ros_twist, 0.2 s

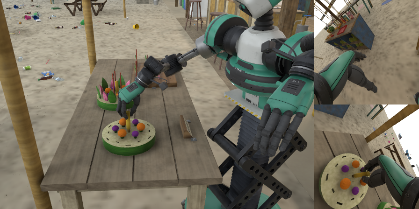R 522 -148 92, 6 -20 -98, 98 18 2, 9, tips 15 34 124, 24 58 125, 6 58 125, -10 43 56, -22 42 51. L 349 401 281, -1 0 -100, -94 -34 0, 96, tips 15 12 123, 21 -106 124, 4 -106 125, -13 -107 122, -28 -104 102. Base. Camera 784 759 612, -35 -82 -45, -92 39 0

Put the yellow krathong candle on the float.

right_twist: {linear: {x: -0.001, y: 0.003, z: -0.028}, angular: {x: 0.00, y: 0.00, z: 0.00}}
right_gripper: {position: 0.000}
right_thumb: {thumb_x: 0.000, thumb_y: 0.000, thumb_z: 0.000}
right_index: {index_x: 0.000, index_y: 0.000, index_z: 0.000}
right_middle: {middle_x: 0.000, middle_y: 0.000, middle_z: 0.000}
right_ring: {ring_x: 0.000, ring_y: 0.000, ring_z: 0.000}
right_little: {little_x: 0.000, little_y: 0.000, little_z: 0.000}
left_twist: {linear: {x: 0.000, y: 0.000, z: 0.000}, angular: {x: 0.00, y: 0.00, z: 0.00}}
left_gripper: {position: 0.096}
left_thumb: {thumb_x: 0.000, thumb_y: 0.000, thumb_z: 0.000}
left_index: {index_x: 0.000, index_y: 0.000, index_z: 0.000}
left_middle: {middle_x: 0.000, middle_y: 0.000, middle_z: 0.000}
left_ring: {ring_x: 0.000, ring_y: 0.000, ring_z: 0.000}
left_little: {little_x: 0.000, little_y: 0.000, little_z: 0.000}
cmd_vel: {linear: {x: 0.000, y: 0.000}, angular: {z: 0.00}}
